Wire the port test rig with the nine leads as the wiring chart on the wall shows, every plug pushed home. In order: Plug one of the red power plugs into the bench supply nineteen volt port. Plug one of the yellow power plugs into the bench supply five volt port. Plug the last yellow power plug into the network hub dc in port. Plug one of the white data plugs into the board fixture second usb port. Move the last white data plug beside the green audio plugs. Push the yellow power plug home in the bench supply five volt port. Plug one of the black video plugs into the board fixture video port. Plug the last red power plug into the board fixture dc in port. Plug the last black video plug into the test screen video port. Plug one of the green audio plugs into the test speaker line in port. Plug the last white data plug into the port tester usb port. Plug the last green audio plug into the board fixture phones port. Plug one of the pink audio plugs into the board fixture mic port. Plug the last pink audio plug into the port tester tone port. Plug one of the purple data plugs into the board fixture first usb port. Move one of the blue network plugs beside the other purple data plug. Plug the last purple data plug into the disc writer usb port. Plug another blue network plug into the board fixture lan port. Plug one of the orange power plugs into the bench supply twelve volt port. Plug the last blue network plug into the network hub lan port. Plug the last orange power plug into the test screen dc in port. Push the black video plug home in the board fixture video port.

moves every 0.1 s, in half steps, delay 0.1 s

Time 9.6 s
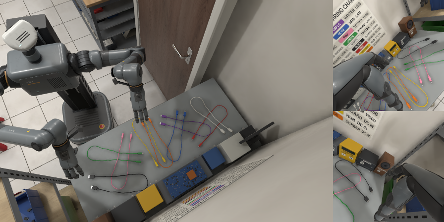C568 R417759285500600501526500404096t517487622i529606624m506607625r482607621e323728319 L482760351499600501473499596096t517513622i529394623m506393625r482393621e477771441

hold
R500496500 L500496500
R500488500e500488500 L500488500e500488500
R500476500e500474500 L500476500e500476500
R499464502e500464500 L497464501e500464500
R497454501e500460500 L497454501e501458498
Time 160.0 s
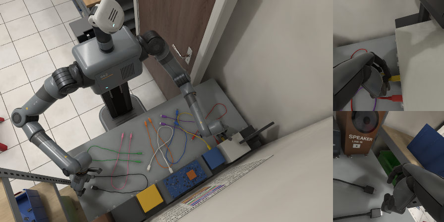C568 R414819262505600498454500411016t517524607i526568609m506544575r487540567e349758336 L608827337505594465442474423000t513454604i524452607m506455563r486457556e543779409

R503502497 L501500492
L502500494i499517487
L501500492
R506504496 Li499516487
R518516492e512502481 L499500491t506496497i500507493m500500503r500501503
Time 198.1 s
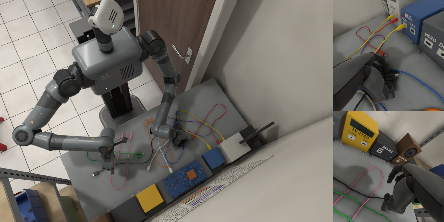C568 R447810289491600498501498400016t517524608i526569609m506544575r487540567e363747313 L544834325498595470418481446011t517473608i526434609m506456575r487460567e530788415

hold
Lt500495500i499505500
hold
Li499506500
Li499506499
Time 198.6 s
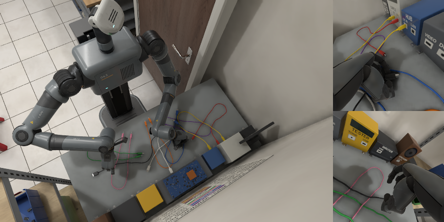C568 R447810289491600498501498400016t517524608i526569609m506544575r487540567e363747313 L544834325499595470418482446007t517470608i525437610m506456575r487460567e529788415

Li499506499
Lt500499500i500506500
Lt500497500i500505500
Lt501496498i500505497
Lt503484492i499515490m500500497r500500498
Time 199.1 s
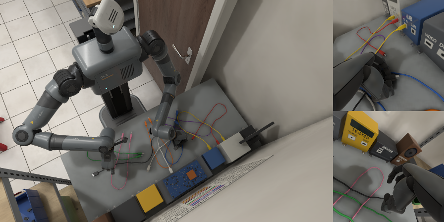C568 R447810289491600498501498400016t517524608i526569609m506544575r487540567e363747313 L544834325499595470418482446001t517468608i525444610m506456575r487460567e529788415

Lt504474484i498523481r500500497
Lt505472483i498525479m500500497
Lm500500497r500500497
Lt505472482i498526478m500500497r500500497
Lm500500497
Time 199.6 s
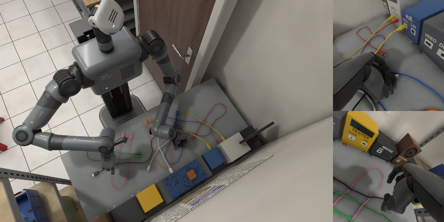C568 R447810289491600498501498400016t517524608i526569609m506544575r487540567e363747313 L544834325499595470418482446000t517466608i525444610m506456571r487460563e529788415

Li498527477m500500497r500500497
R500496500 L500498500
R500488500e500492500 L500490500m500500497r500499497e503488499
R500474500e502478501 L502476501e503472499
R500462500e502464501 L502462501t506472481m500500497r500499498e501460498
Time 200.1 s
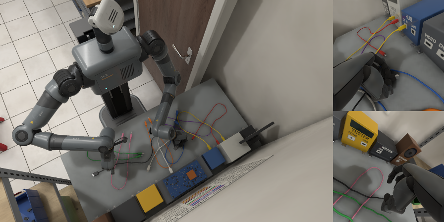C568 R447808289491600498501498400016t517524608i526569609m506544575r487540567e363746313 L544833325499595470418482446000t516465608i525444610m506456567r487460559e530788415

R499454502e501456498 L499452502e500458500
R499448502e501454498 L499446502e501458498
R500452500e501458498 L500452500m500499499r500499499e501458498
R500460500e500460500 L501460498e501460498
R500462500e500462500 L500462500e498460499
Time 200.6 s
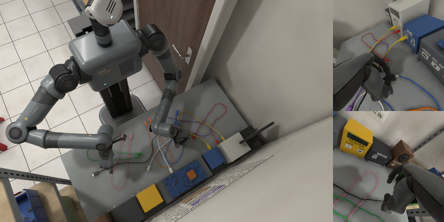C568 R447796289491600497501498400016t517524608i526569609m506544575r487540567e363735312 L544821325499595470418482446000t516465608i525444610m506456564r487458557e530776415

R500460500e500460500 L500460500e498460499
R500460500e501460498 L500460500e500460500
R500460500e501462498 L500460500e501460498
R500462500e500462500 L500462500e500460500
R500462500e500462500 L500462500e500460500
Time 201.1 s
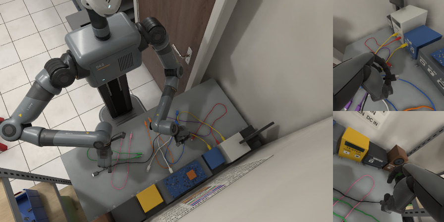C568 R447785289491600498501498400016t517524608i526569609m506544575r487540567e363724312 L544810325499595470418482446000t516465608i525444610m506455563r486458557e530765414

R500462500e500462500 L500462500e500460500
R499462502e500460500 L500460500e500460500
R499464502e500462500 L499462502e500460500
R500470500e502466501 L499470502e500460500
R500482500e502478501 L500484500e498472499
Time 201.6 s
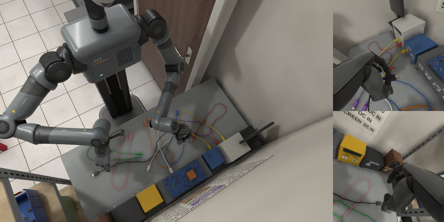C568 R447774289491600498501498400016t517524608i526569609m506544575r487540567e363713313 L544799325499595470418482446000t516465608i525444610m506455563r486458557e530754414

R500494500
L500500500
hold
hold
hold
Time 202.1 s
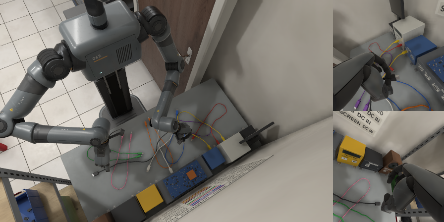C568 R447772289491600498501498400016t517524608i526569609m506544575r487540567e363710313 L544797325499595470418482446000t516465608i525444610m506455563r486458557e530751415

L497498501497498520500
L495498502495496541500
L493500502495496547500
L493502502492494548500
L491502501492494548500
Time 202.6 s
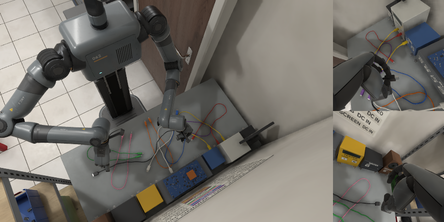C568 R447772289491600498501498400016t517524608i526569609m506544575r487540567e363710313 L542797325473590465428457445000t514465608i525444610m506455563r486458557e528752416

L491502501492496548500e495502502
L491502501492496548500
L493504502493494547500
L495506502493494547500
L493506502491494546500t513473481r500499500
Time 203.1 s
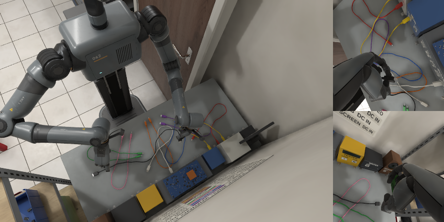C568 R447772289491600498501498400016t517524608i526569609m506544575r487540567e363710313 L539797325439566456459427446000t510464607i525445610m506455563r486458557e525753416

L493506502491492546500
L492506503491492546500
L492506503489492545500e512496502
L493508502489492545500
L495508502488492547500
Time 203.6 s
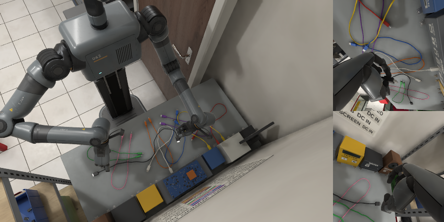C568 R447772289491600498501498400016t517524608i526569609m506544575r487540567e363710313 L536798325421530446499412452000t509464608i525446610m506455563r486457557e524753415

L491508501488492547500t515473480i498526476
L489510500491492546500e511494487
L489510500491492546500e523490490
L493512502489492545500e521486480
L493516502490492543500e514486469
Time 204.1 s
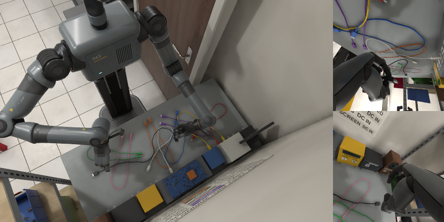C568 R447772289491600498501498400016t517524608i526569609m506544575r487540567e363710313 L533799324422488439542417463000t509464608i525446610m506455563r486457557e527752412

L491522501490494531500t516473479e509486467
L492530499491496513500
L494536498491498495500
L501542498494500483500
L503540499495500481500
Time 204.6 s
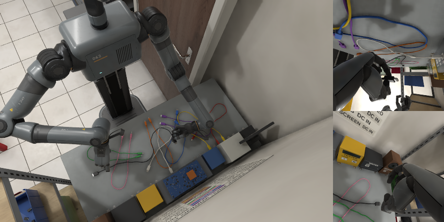C568 R447772289491600498501498400016t517524608i526569609m506544575r487540567e363710313 L531806324428471438555421472000t512464608i525446611m506455563r486457557e530748404

L504536500495500481500t514472478i499527474
L504532500496500483500
L503528499497500486500
L501516498
hold
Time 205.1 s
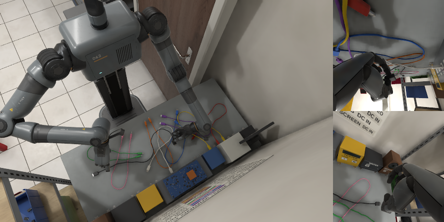C568 R447772289491600498501498400016t517524608i526569609m506544575r487540567e363710313 L532815324424479439543413476000t515465609i525445611m506455563r486457557e531746400

hold
hold
hold
L504486506511496504500
L506470511523492507500
L509460516529488509500
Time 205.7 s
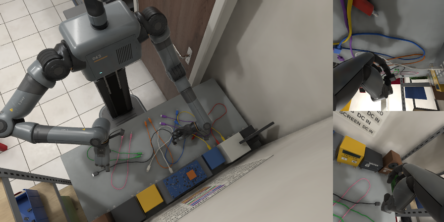C568 R447772289491600498501498400016t517524608i526569609m506544575r487540567e363710313 L533813324425482436545415472000t515465609i525445611m506455563r486457557e530747402

L508454518532488512500
L512448520537486516500
L517442517540484520500e503508542
L519442518538484523500e521498545
L521442519534484524500e530492544
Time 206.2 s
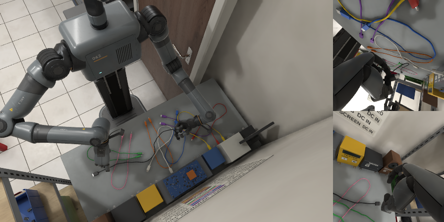C568 R447772289491600498501498400016t517524608i526569609m506544575r487540567e363710313 L537800329436497423560436453000t515465609i525445611m506455563r486457557e526753416

L521448519530486522500e531490538
L518454515526488521500e531488531
L516460513521490517500e530486529
L513468509518492514500e527484523
L507482505e516490513
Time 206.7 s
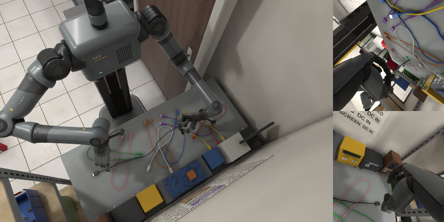C568 R447772289491600498501498400016t517524608i526569609m506544575r487540567e363710313 L542788333446507416576461448000t515465609i525445611m506455563r486457557e534750427

L503494503503498503500
hold
L500500500
hold
hold
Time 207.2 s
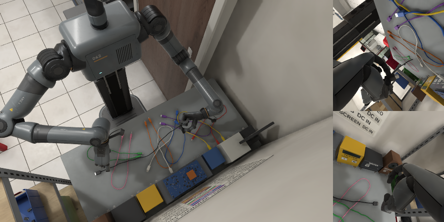C568 R447772289491600498501498400016t517524608i526569609m506544575r487540567e363710313 L543786333447509415578465448000t515465609i525445611m506455563r486457557e536749429

hold
hold
hold
hold
hold
L501514498491504495500
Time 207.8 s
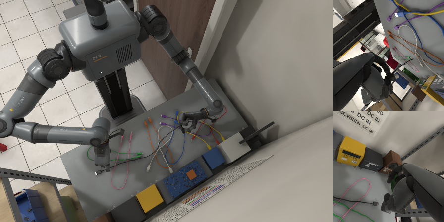C568 R447772289491600498501498400016t517524608i526569609m506544575r487540567e363710313 L543786333447509415578465448000t515465609i525445611m506455563r486457557e536749429

L501528496484506487500
L501538496480506484500
L502542494477508481500
L505548493473508477500
L503554493471510474500
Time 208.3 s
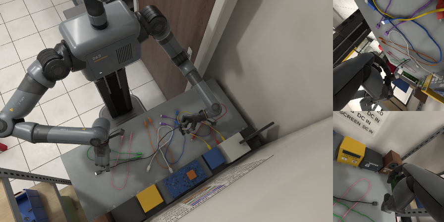C568 R447772289491600498501498400016t517524608i526569609m506544575r487540567e363710313 L543794332443502418570449450000t515465609i525445611m506455563r486457557e535749426

L500558489470510471500
L499558485470510467500
L498556482473510464500
L498550478477510465500
L495542479481508467500
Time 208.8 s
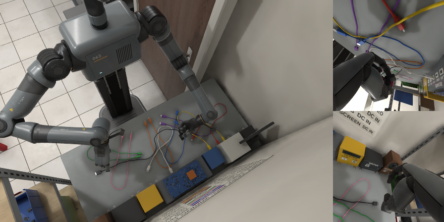C568 R447772289491600498501498400016t517524608i526569609m506544575r487540567e363710313 L543809329435497424546419463000t516465609i525445611m506455563r486457557e534749420

L496538481482508469500
L496534483484506475500
L495528485487504478500
L498516493492502486500
hold
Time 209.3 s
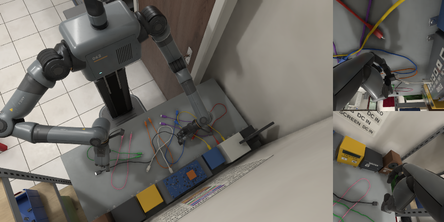C568 R447772289491600498501498400016t517524608i526569609m506544575r487540567e363710313 L541820324429503429521405476000t516465609i525445611m506455563r486457557e532750417

L500500500
hold
hold
L499502497506500490500
L495506496513500477500
L493508495515498472500
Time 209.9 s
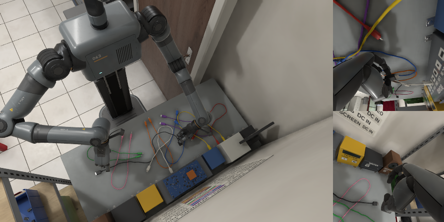C568 R447772289491600498501498400016t517524608i526569609m506544575r487540567e363710313 L541821324429505429518405476000t516465609i525445611m506455563r486457557e532750417

L493510495516498470500
L491510495515498472500
L491512495515498473500
L492510493514498475500
L492510493513498477500
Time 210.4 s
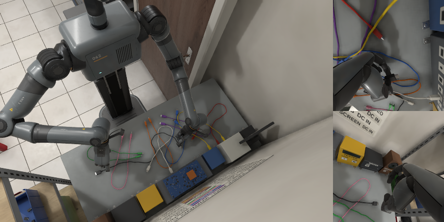C568 R447772289491600498501498400016t517524608i526569609m506544575r487540567e363710313 L540825322436536432490408461000t516465609i525445611m506455563r486457557e530752422

L491510495512498479500
L493508495511498483500
L497506497506500490500
hold
hold
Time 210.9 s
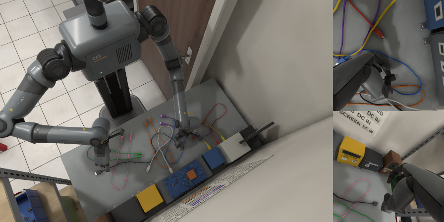C568 R447772289491600498501498400016t517524608i526569609m506544575r487540567e363710313 L538828321444552436476416452000t516465609i525445611m506455563r486457557e528752420

hold
L501498503t506484491i499516489
L503496503t499500500i500501500
L512494509501500498500t500501500i500499500
L518494514502500494500t500502500i500498500
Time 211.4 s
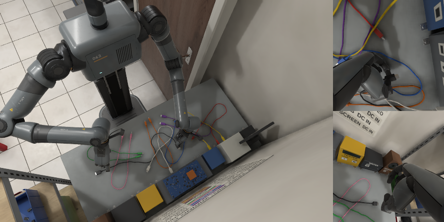C568 R447772289491600498501498400016t517524608i526569609m506544575r487540567e363710313 L538828321444553436476416452000t516465609i525445611m506455563r486457557e528752421

L525492518505500493500t501502499i500498499
L527488519507500488500t501503499i500498499e518492514
L524478520514504475500t501507499i501491498m500501504r500502504e518492515
L517468517520508465500t501510500i501488498m500502507r500503506e513494509
L500470511524508456500t501507501m500501508r500502507e508496497
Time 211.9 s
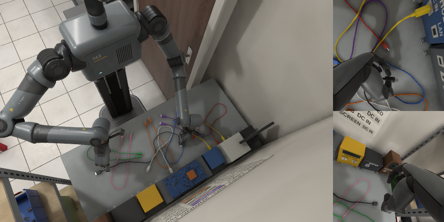C568 R447772289491600498501498400016t517524608i526569609m506544575r487540567e363710313 L545824326450563441465423447005t516470608i525440610m506455564r486457557e532751424

L486476503524508449500t501503500i500495500m500500507r500501505
L475484497525510447500i500499500m500500505r500500504
L470492495525510447500m500500503
L471502493522508448500r500500502
L475506493519508451500
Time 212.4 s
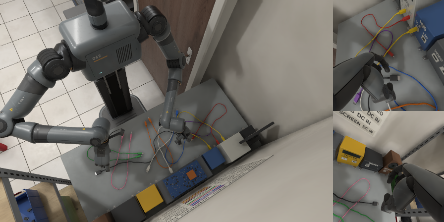C568 R447772289491600498501498400016t517524608i526569609m506544575r487540567e363710313 L543820328482591462432461438016t517476608i526431609m506457574r487460566e531751419

L482506495514506463500
L488506498509502476500
L494504500504500489500e498498484
hold
L501502503500500500500
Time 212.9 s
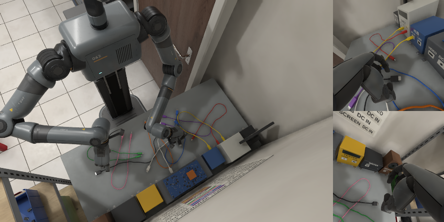C568 R447772289491600498501498400016t517524608i526569609m506544575r487540567e363710313 L539821327509596473422490439016t517476608i526431609m506456574r487460567e527751410

hold
L501504503
L507518505500504500500
L516534508501510498500
L518540509501514498500
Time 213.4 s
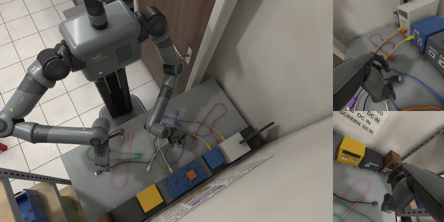C568 R447772289491600498501498400016t517524608i526569609m506544575r487540567e363710313 L540823328509596473421491439016t517476608i526431609m506456574r487460567e527751410

L514538508500514500500
L509534505500512500500
L506528502499512497500
L502524501499514497500
R500500500 L501520503501512498500
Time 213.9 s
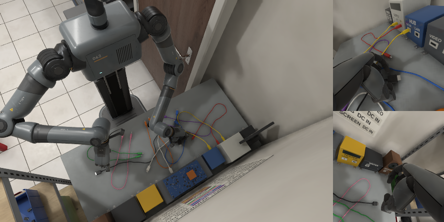C568 R447772289491600498501498400016t517524608i526569609m506544575r487540567e363710313 L544833330507596472414492450016t517476608i526431609m506456574r487460567e528751412

L500512500
L500504500500502500500
hold
hold
Lt500495500i499504501
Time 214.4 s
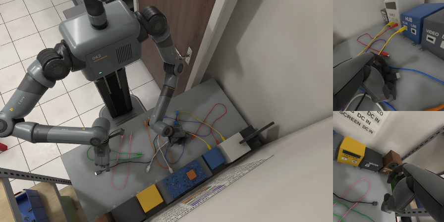C568 R447772289491600498501498400016t517524608i526569609m506544575r487540567e363710313 L544836330507596472411493455016t517476608i526431608m506456574r487460567e528751412

hold
Li499505500
Li499505500
Lt500499500i499505500
Lt500499500i500505500
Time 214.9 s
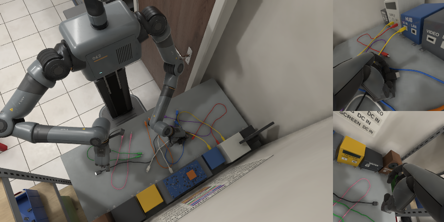C568 R447772289491600498501498400016t517524608i526569609m506544575r487540567e363710313 L544836330507596472411493455008t517471607i525436609m506456574r487460567e528751412

Lt500498500i500502500
Lt501496498i500505497
Lt502485493i499515491m500500498r500500497
Lt504476487i498523484m500500497
Lt504474486i498525483r500500497
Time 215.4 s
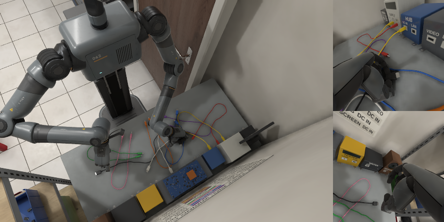C568 R447772289491600498501498400016t517524608i526569609m506544575r487540567e363710313 L544836330507596472411493455005t517469607i525438608m506456574r487460566e528751412

Lm500500497r500500497
Lt505474485i498526482m500500497r500500497
Lt505473484i498526481m500500497r500500497
Li498527481m500500497r500500497
L498494499
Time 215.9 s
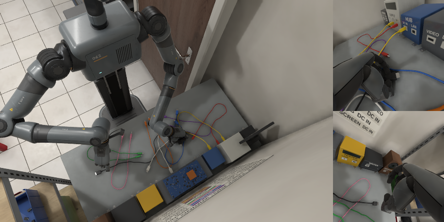C568 R447772289491600498501498400016t517524608i526569609m506544575r487540567e363710313 L544835330507596472411493455005t517469607i525438609m506456569r487460561e528751412

L499476497i498527480m500500497r500499497e515494506
L509462488500494500500i498527480m500500497
L523458474501484496500t504477487i498523484m500500497r500499498
L532468461502478494500t504481490i499520487m500500497r500499498
L544478448504476495500t503486493i499516491m500499498
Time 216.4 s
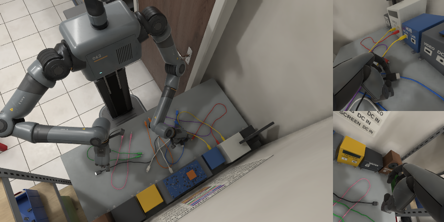C568 R447772289491600498501498400016t517524608i526569609m506544575r487540567e363710313 L547828326510596473415495448005t516469608i525439610m506456564r487458557e530750410

L544486446504474495500i499515491r500499499
L540492453504474495500t504485493i499517490r500499500
L527494470501482496500t504482491i499519488
L511494489501492498500t504479489i498521486
hold
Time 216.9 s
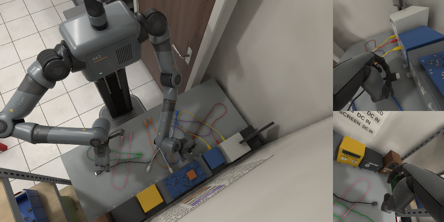C568 R447772289491600498501498400016t517524608i526569609m506544575r487540567e363710313 L557825315519596480427500432005t516469608i525439610m506455563r486457556e524744390

Lt504484492i499517489m500499499r500500499
Lt504486494i499515491m500499500
Lr500499500
L505504491498498499500m500500501r500500501
L511504483
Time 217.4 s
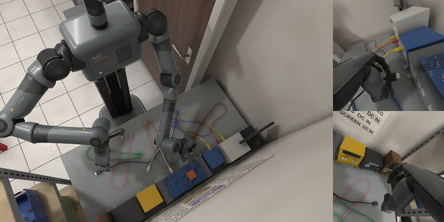C568 R447772289491600498501498400016t517524608i526569609m506544575r487540567e363710313 L557825315519596480427500431006t516469608i525439610m506454563r486457555e523744389

L511502478498498499500
L509502482498496499500
L510502485t503485493i499516490
L508500484498496499500t503486493i499515491
L507500488498496499500
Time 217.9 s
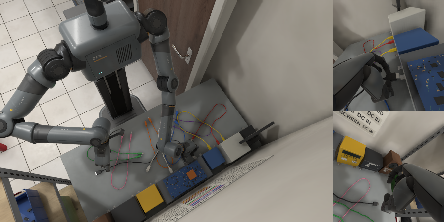C568 R447772289491600498501498400016t517524608i526569609m506544575r487540567e363710313 L560826310520596479429499429006t516469608i525439610m506455563r486457556e519740381

L506498490
L504500491498498499500
L504500491
L499498487500502500500e486478475
L499498487t504485493i499516490e504482484
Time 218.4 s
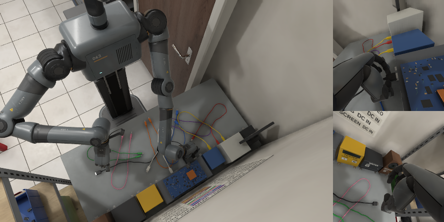C568 R447772289491600498501498400016t517524608i526569609m506544575r487540567e363710313 L561826307521595478431499428005t516469607i525439610m506455563r486457556e513735373

L509498493500500500500t504482491i499520487e509484488
Lt504479489i498522485
Lt506476487i498524483
R499502497 Lt507474485i498526480
Lt508473483i498528478
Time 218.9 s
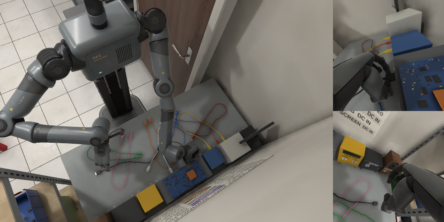C568 R447772289491600498501498400016t517524608i526569609m506544575r487540567e363710313 L562826306521595478431499428005t514468607i525439610m506455563r486457556e513732371

R501500498 L501498496
R503502499
R503504497 L503498497t508473484e477504493
R501506496 Le461504489
R499508497 L501500498e466502489
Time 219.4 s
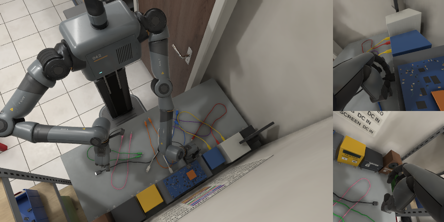C568 R447773289491600497501498400016t517524608i526569609m506544575r487540567e363710313 L563826306521595478431498428004t513468607i525439610m506455563r486457556e511732370

R501508498 Le473502492
R502508501 Le479504494
R502506501 Le487504495
R501504498
hold
